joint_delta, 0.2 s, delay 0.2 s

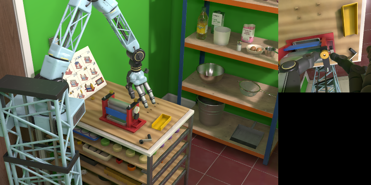R joints 23 29 -13 125 13 28 74, 489 -297 193, -1 0 -100, -51 -86 1, 29, tips 0 -27 176, 30 112 167, 0 25 178, -30 114 165. Torso joints 685. Base. Camera -1330 -820 1347, 83 23 -51, 27 -96 0

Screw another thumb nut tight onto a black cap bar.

R622493642499356495111501t500499500i500512491m500500500r500510492 T499 B500500500
